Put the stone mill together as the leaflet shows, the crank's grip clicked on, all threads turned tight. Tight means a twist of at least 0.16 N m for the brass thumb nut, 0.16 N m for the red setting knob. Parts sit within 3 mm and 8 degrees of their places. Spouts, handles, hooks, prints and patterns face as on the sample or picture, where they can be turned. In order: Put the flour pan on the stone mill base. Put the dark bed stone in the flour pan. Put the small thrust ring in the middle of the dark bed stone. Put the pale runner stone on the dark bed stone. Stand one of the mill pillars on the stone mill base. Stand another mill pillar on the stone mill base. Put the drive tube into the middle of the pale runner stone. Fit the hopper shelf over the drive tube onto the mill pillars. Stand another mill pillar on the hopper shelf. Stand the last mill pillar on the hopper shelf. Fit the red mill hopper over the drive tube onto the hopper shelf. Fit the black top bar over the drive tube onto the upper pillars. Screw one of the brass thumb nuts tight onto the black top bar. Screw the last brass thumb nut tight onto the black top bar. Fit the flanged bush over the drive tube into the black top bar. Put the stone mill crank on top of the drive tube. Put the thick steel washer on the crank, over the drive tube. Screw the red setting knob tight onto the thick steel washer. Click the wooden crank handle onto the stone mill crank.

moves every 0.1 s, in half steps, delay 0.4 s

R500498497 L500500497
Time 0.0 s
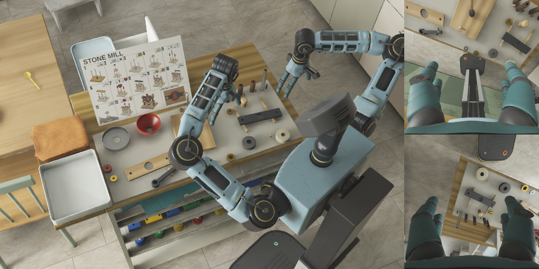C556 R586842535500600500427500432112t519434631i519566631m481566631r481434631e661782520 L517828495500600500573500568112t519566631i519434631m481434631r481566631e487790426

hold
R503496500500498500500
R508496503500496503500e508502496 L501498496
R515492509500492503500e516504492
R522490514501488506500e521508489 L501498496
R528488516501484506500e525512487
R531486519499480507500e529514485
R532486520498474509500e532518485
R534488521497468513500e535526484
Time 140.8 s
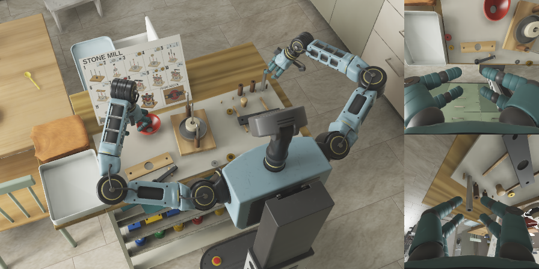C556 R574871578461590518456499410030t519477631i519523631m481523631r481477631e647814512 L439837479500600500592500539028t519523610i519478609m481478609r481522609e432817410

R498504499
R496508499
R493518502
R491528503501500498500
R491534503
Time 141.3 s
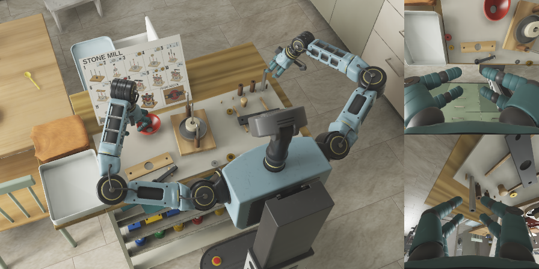C556 R574871579462591518456500410030t519477631i519523631m481523631r481477631e647814512 L439837479500600500592500539028t519523610i519478609m481478609r481522609e432817410

R491536501503500499500e493520510
R496530501
R498524499
R501514498
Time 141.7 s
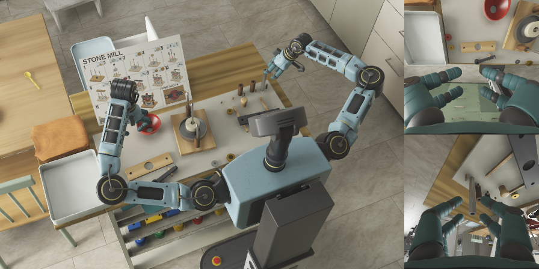C556 R573875579462591518456500410030t518477631i519523631m481523631r481477631e646815513 L439837478500600500592500539028t519523610i519478609m481478609r481522609e432817410

R501508498
hold
hold
hold
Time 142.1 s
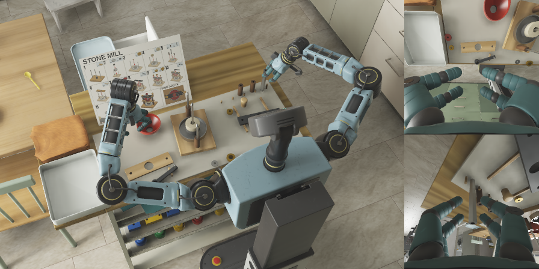C556 R572880580463591519456501410030t519477631i519523631m481523631r481477631e645818515 L439837479500600500592500539028t519523610i519478609m481478609r481522609e432817410

Rt500505500i500495500m500495500r500505500
hold
Rt500505500r500505500
Rt500505500i500495500m500495500r500505500
Rt500505500i500496500m500495500r500505500
Rt500505500i500496500m500495500r500505500
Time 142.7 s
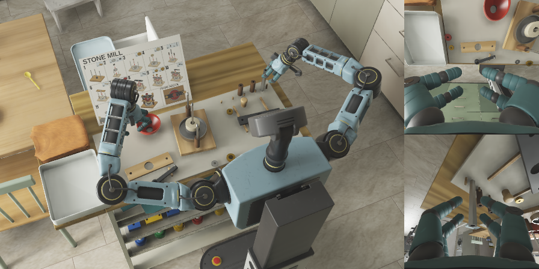C556 R572881580463591519456501410026t518479631i519521631m481521631r481479631e645818515 L439837479500600500592500539028t519523610i519478609m481478609r481522609e432817410

Rt500505500i500496500m500495500r500505500
Rt500505500i500496500m500501500r500501500
Rt500505500i500496500m500501500r500500499
Rt500505500i500496500r500500499
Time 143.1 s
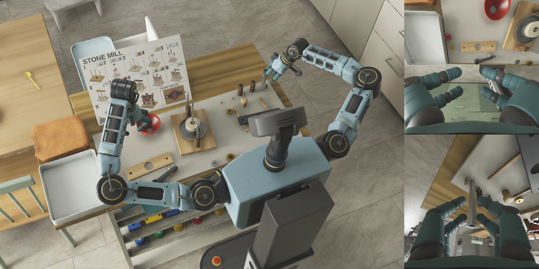C556 R572881580463591519456501410014t518485631i519516631m481516631r481484631e645818515 L439837479500600500592500539028t519523610i519478609m481478609r481522609e432817410

Rt500505500i500496500
Rt500504500i500496500
Ri500496500
Ri500495500
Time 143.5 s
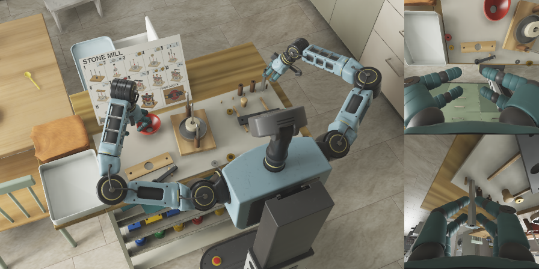C556 R572881580463591519456501410004t518491631i519512631m481516632r481485631e645818515 L439837479500600500592500539028t519523610i519478609m481478609r481522609e432817410

Rt500503498i500496498m500494498r500504499
R503496499t500505497i500495497m500493497r500505498
R503488499t500504498m500494498
R501478496t500504499
R501466496i500495498r500505499
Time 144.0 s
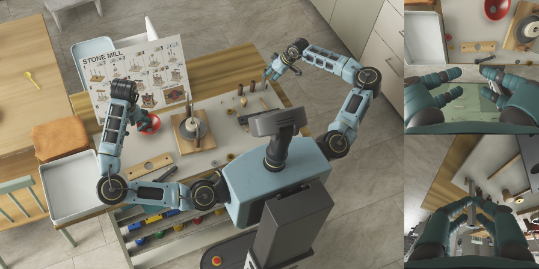C556 R572881580463591519456501410000t518494632i519508632m481516631r481485631e645818515 L439837479500600500592500539028t519523610i519478609m481478609r481522609e432817410

R501456496
R501454498
R501462498t500503498i500496498
R501476498
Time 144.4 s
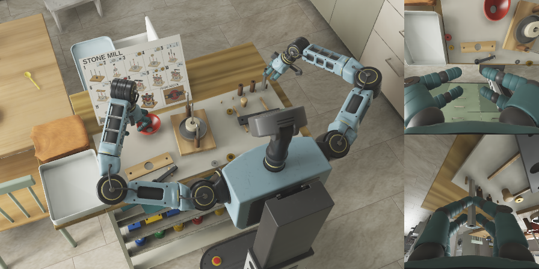C556 R572879580463591519456501410000t518496631i519508631m481514631r481486631e646817514 L439837479500600500592500539028t519523610i519478609m481478609r481522609e432817410

hold
Rt500502499
hold
hold
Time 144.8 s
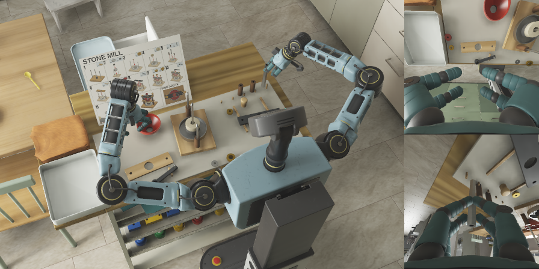C556 R572872580463591519456501410000t518496631i519508631m481515631r481486631e646816514 L439837478500600500592500539028t519523610i519478609m481478609r481522609e432817410

hold
R501498498
hold
hold
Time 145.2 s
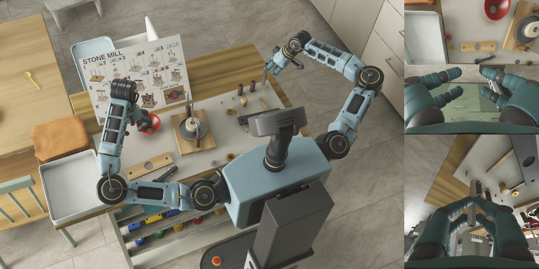C556 R572871580463591519456501410000t518496631i519509631m481515631r481486631e646816514 L439837479500600500592500539028t519523610i519478609m481478609r481522609e432817410

R501490496t500502499i500496498
R501482496
R501464496
R501448498i500497499
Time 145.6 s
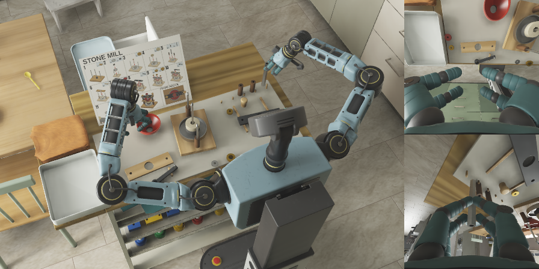C556 R572871580463591519456501410000t518496631i519508631m481515631r481486631e646816514 L439837479500600500592500539028t519523610i519478609m481478609r481522609e432817410

R501438498t500502499
R501436498
R501448498
R501462498
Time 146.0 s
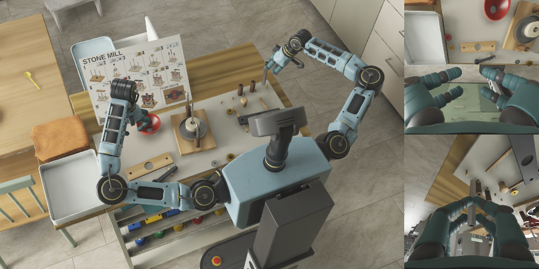C556 R572867580463591519456501410000t518496631i519508630m481515631r481486631e646814514 L439837479500600500592500539028t519523610i519478609m481478609r481522609e432817410

hold
hold
hold
hold
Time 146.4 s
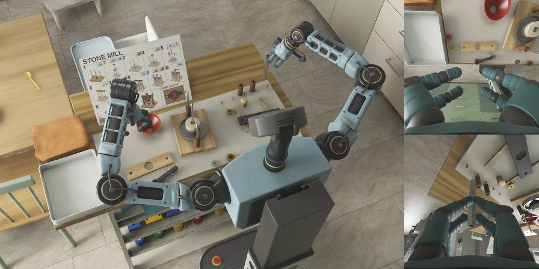C556 R572857580463591519456501410000t518496631i519509631m481515631r481486631e645812513 L439837478500600500592500539028t519523610i519478609m481478609r481522609e432817410

B500504500
B500514500
B500529500
B500542500
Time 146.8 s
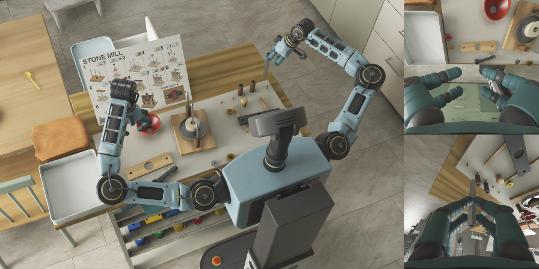C556 R571856580463591519456501410000t518496631i519509631m481515631r481486631e645812513 L439837479500600500592500539028t519523610i519478609m481478609r481522609e432817410

B501552500
B501555501
B501553501
B500545500
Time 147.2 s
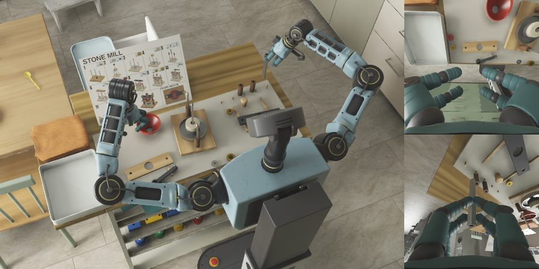C556 R566856577462591519456500410000t518496631i519509631m481515631r481486631e635811509 L433837476499600500592501538028t519523610i519478609m481478609r481522609e422817406

B500534500
B500519500
hold
hold
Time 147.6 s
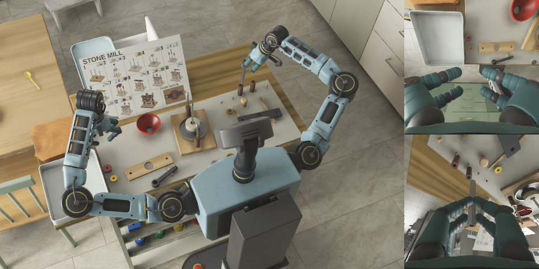C556 R542856568463591519456501410000t518496631i519509631m481515631r481486631e614812501 L409838467500600500592499539028t519523610i519478609m481478609r481522609e402817398

hold
hold
hold
hold
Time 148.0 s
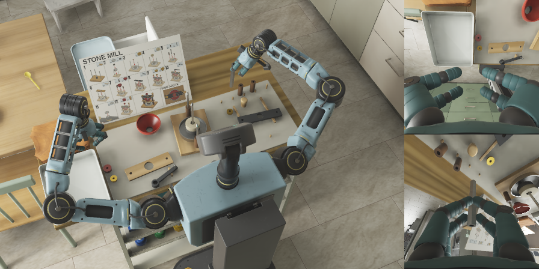C556 R536856566463591519456501410000t518496631i519509631m481515631r481486631e610812499 L403837464500600500592500539028t519523610i519478609m481478609r481522609e397816396

hold
hold
hold
R498490493500496500500
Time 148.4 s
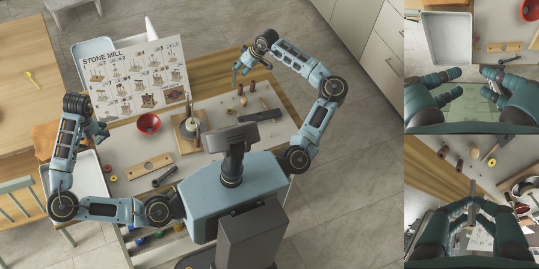C556 R537856566463591519456501410000t518496631i519509631m481515631r481486631e610812500 L404837465500600500592500539028t519523610i519478609m481478609r481522609e397817396

R490478486500492500500
R475458473502484501500
R464442461502478501500
R450428447502470501500
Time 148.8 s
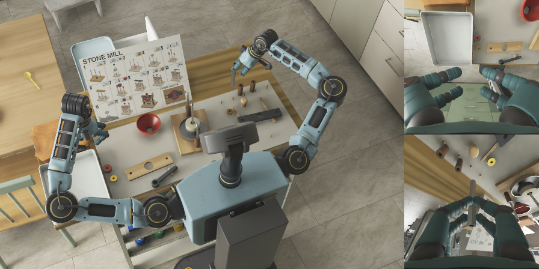C556 R537856566463591519456501410000t518496631i519509631m481515631r481486631e610812500 L404837465500600500592500539028t519523610i519478609m481478609r481522609e397817396

R439424435500464500500
R429430425500460500500
R423438419500460500500
R417446416502460501500
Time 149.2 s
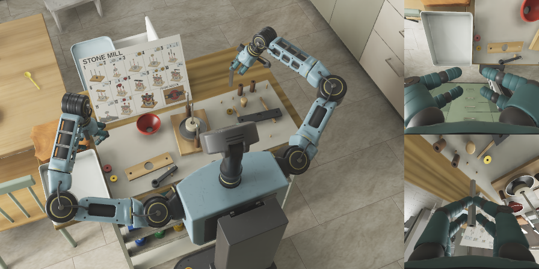C556 R532849562461591516465502406000t518496631i519509631m481515631r481486631e608809500 L404837465500600500592500539028t519523610i519478609m481478609r481522609e397817396

R414452412502460501500e454468507
R415454411501460503500e448466507
R417454411499460502500
R423458417499464502500
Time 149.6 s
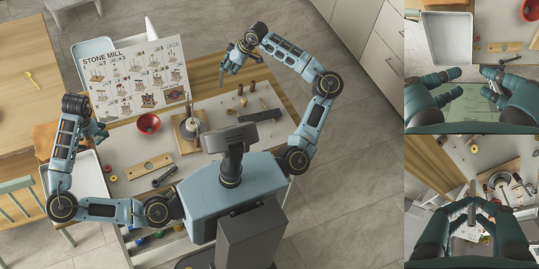C556 R522838551459591509484502401000t518496631i519509631m481515631r481486631e604805501 L404837465500600500592500539028t519523610i519478609m481478609r481522609e397817396

R432464429499468502500
R450472447499476502500
R467482465501482503500
R485490481
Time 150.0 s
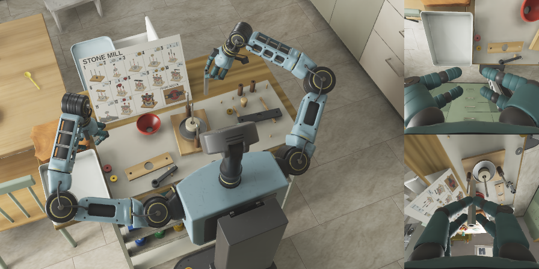C556 R505829534458591498511503401000t518496631i519509631m481515631r481486631e593798502 L404837464500600500592500539028t519523610i519478609m481478609r481522609e397817396

hold
hold
R503498499500500500500
hold
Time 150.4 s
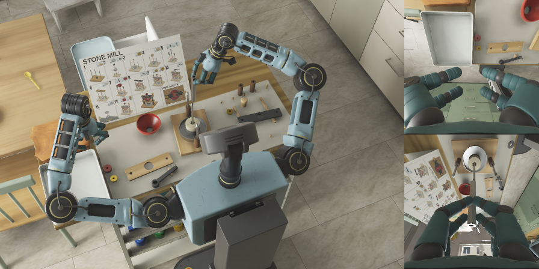C556 R496825525458590493525504403000t518496631i519509631m481515631r481486631e588796502 L404837464500600500592500539028t519523610i519478609m481478609r481522609e397817396

hold
hold
hold
hold
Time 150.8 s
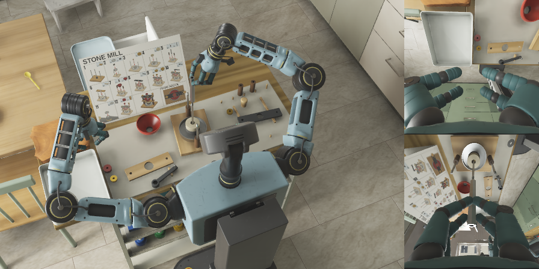C556 R495825524458590492526504403000t518496631i519509631m481515631r481486631e587796502 L404837465500600500592500539028t519523610i519478609m481478609r481522609e397817396

hold
R503502497
R503504499
R501510498
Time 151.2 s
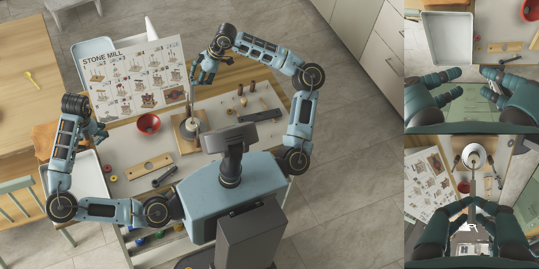C556 R495825525458590492526504403000t518496631i519509631m481515631r481486631e587796502 L404837464500600500592500539028t519523610i519478609m481478609r481522609e397817396

R501514498
R501518498
R503518499
R503516499
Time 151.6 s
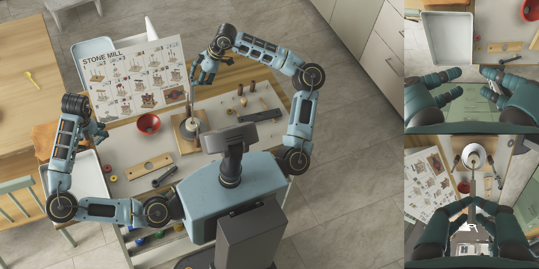C556 R495825524458590492526504403000t518496631i519509631m481515631r481486631e588797502 L404837464500600500592500539028t519523610i519478609m481478609r481522609e397817396

R503514499
R503510499
R503506497
hold
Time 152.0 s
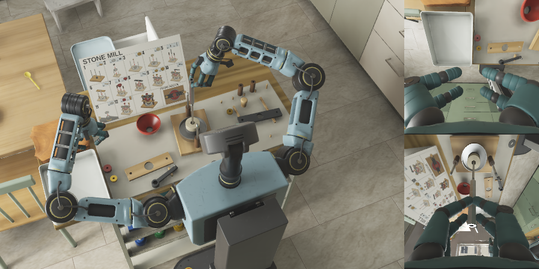C556 R495828524458590492526504403000t518496631i519509631m481515631r481486631e588798503 L404837465500600500592500539028t519523610i519478609m481478609r481522609e397817396

hold
R503500499
hold
hold
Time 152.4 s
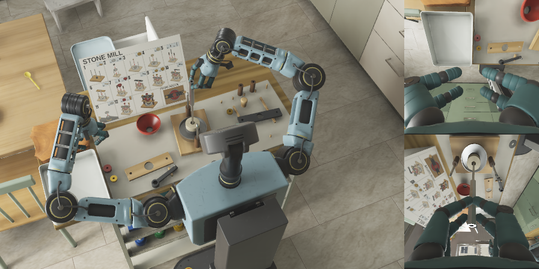C556 R495830525458590492526504403000t518496631i519509631m481515631r481486631e588798503 L404837465500600500592500539028t519523610i519478609m481478609r481522609e397817396

hold
R503502499
R503506499
R503516499
R503524497
R503536497
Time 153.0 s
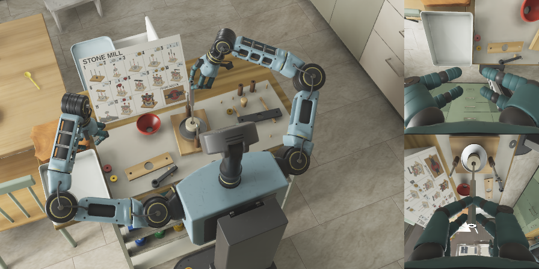C556 R495830524458590492526504403000t518496631i519509631m481515631r481486631e588798503 L404837465500600500592500539028t519523610i519478609m481478609r481522609e397817396

R503546497
R503556499
R503564499
R503570499e506520508
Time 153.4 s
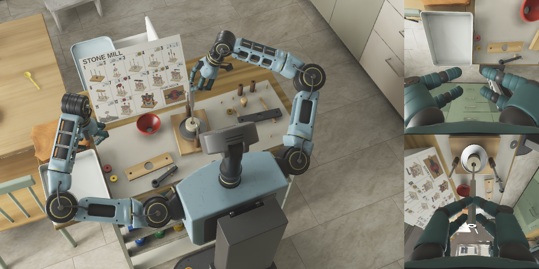C556 R495834524458590493526504403000t518496631i519509631m481515631r481486631e589800504 L404837464500600500592500539028t519523610i519478609m481478609r481522609e397817396

R503576499e506520508
R503574499e504520508
R503570499
R503560497
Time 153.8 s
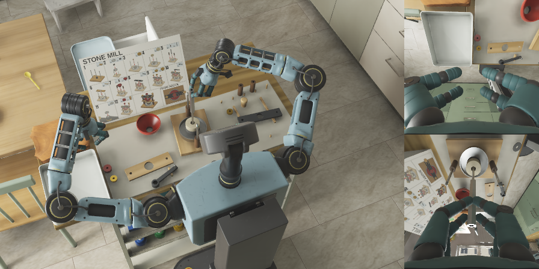C556 R495843524458590492526504403000t518496631i519509631m481515631r481486631e590802505 L404837465500600500592500539028t519523610i519478609m481478609r481522609e397817396

R503550499
R503538499
R503528499
R503522499
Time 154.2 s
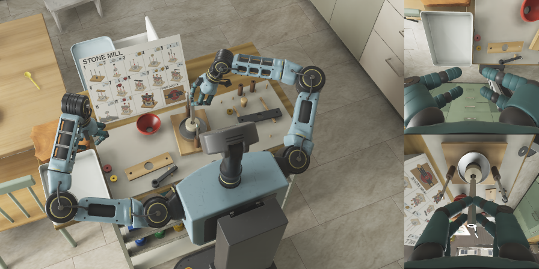C556 R495857524458590492526504403000t518496631i519509631m481515631r481486631e592807506 L404837464500600500592500539028t519523610i519478609m481478609r481522609e397817396

R503518497
R503516499
R503516499
R503512499
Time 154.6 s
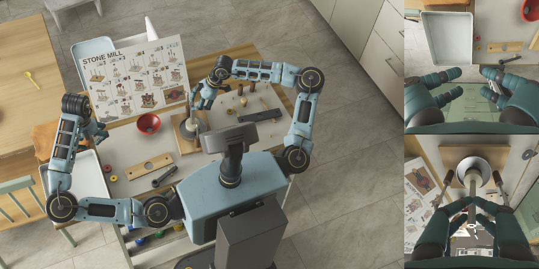C556 R495864525458590492526504403000t518496631i519509631m481515631r481486631e592809507 L404837465500600500592500539028t519523610i519478609m481478609r481522609e397817396

R503508499
hold
hold
hold
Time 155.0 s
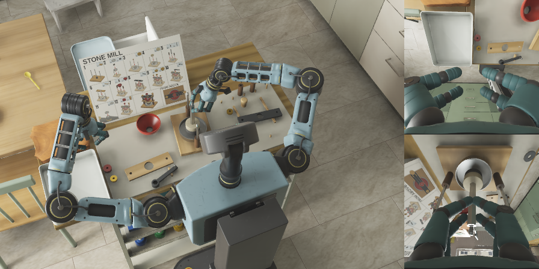C556 R495866525458590492526504403000t518496631i519509631m481515631r481486631e592810508 L404837465500600500592500539028t519523610i519478609m481478609r481522609e397817396

hold
Rr500504498
Rt500496500i500501499m500498499r500501499
Rt500487501i500510501m500504500r500495500
Rt500481500i500515500m500508500r500492500
Rt500484500i500514501m500508500r500492500
Rt500491500
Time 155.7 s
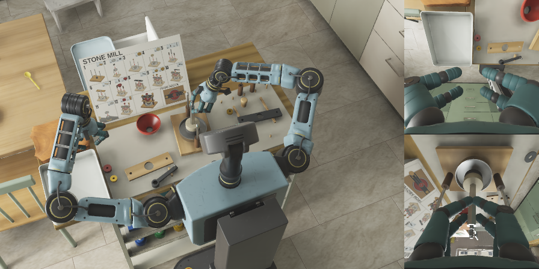C556 R495867525458590492526504403000t518495631i519509630m481515631r481485631e592810508 L404837465500600500592500539028t519523610i519478609m481478609r481522609e397817396

Rt500497500
Ri500501500r500499500
hold
Rt500501500i500499500
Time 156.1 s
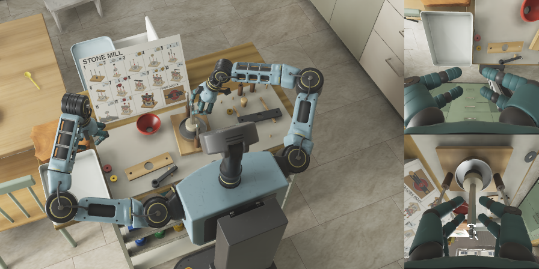C556 R495867525458590492526504403030t519476631i519523631m481522631r481478631e592810508 L404837464500600500592500539028t519523610i519478609m481478609r481522609e397817396

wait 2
R507496498 L506506500500494500500t500508505i500490506m500490506r500509506
R511490499 L512518502500486500500t500516512i500483513m500483513r500517513
R520480502 L524538505500470500500
R530472505 L532556510500454500500i500490507
R542466507501494498500 L541574515500438500500t500503502
R551462510501486496500t500497500i500503500m500503500r500497500 L549586517500430500500
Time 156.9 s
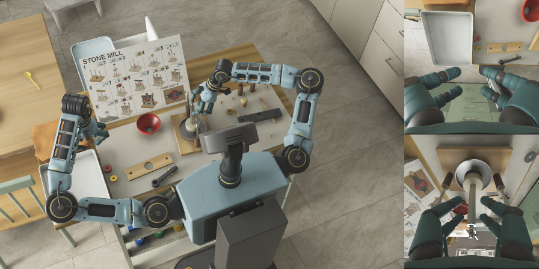C556 R495866525458590492526504403030t519477631i519523631m481523631r481477631e592810507 L404839465500600500591500542042t519530615i519471615m481471615r481528615e397817396

R566462510502470492500 L553592519500424500500
R576464511504456489500 L553594519500422500500
R587464510506444487500 L553596519502422501500
R593466510507436485500e518496489 L553596519503422499500e496508520
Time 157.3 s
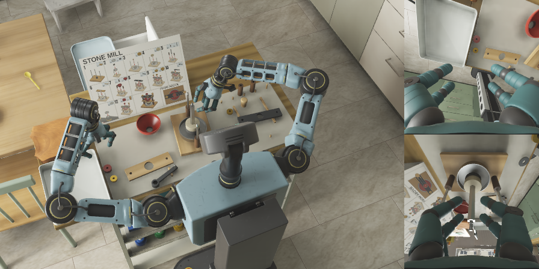C556 R501861526459591492528504404031t519476631i519523631m481524631r481476631e597810506 L411850467500600500573500568061t519539622i519462622m481461622r481539622e397819396

R596468509509432484500 L553596517503422499500e500506527
R598468508512428483500 L552594516501422498500
R598468508513428485500 L551594518501422498500
R598466508515428486500 L551594518500424500500
